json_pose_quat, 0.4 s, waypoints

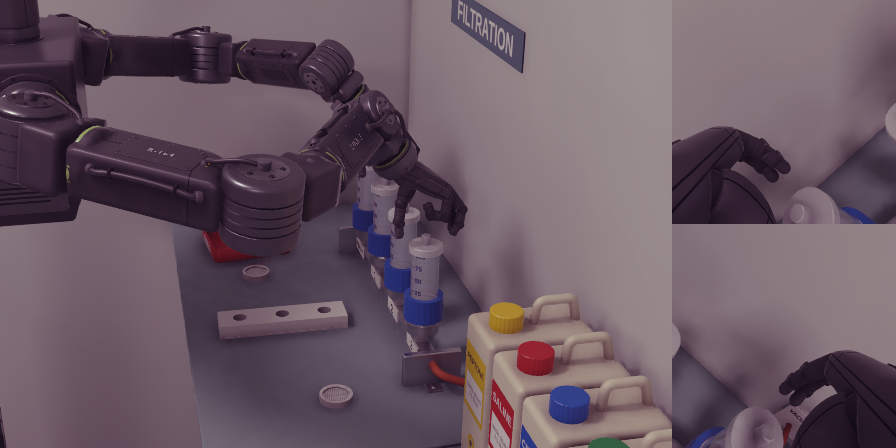R 604 -122 231, 0 0 -100, 100 3 0, 68, tips 13 -1 104, 19 81 106, 5 79 105, -8 33 56, -18 33 50. L 604 119 233, 0 0 -100, -100 2 0, 66, tips 12 1 104, 19 -77 106, 5 -79 105, -8 -34 56, -18 -33 50. Base. Camera 203 -1435 846, 18 90 -41, 98 -20 0
{"right": {"position": [0.604, -0.122, 0.231], "rotation": [0.001, 0.698, 0.716, -0.001], "gripper": 0.068, "thumb": [0.013, -0.001, 0.104], "index": [0.019, 0.081, 0.106], "middle": [0.005, 0.079, 0.105], "ring": [-0.008, 0.033, 0.056], "little": [-0.018, 0.033, 0.050]}, "left": {"position": [0.604, 0.119, 0.233], "rotation": [0.000, 0.698, -0.716, 0.002], "gripper": 0.066, "thumb": [0.012, 0.001, 0.104], "index": [0.019, -0.077, 0.106], "middle": [0.005, -0.079, 0.105], "ring": [-0.008, -0.034, 0.056], "little": [-0.018, -0.033, 0.050]}, "base": [0.000, 0.000, 0.000]}

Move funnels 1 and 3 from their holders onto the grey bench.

{"right": {"position": [0.605, -0.122, 0.188], "gripper": 0.053, "thumb": [0.013, 0.008, 0.105], "index": [0.020, 0.074, 0.106], "middle": [0.005, 0.070, 0.105], "ring": [-0.008, 0.034, 0.055]}, "left": {"position": [0.605, 0.120, 0.190], "rotation": [0.001, 0.699, -0.715, 0.002], "gripper": 0.052, "thumb": [0.012, -0.010, 0.104], "index": [0.020, -0.072, 0.106], "middle": [0.005, -0.070, 0.105], "ring": [-0.009, -0.034, 0.056], "little": [-0.018, -0.033, 0.051]}}
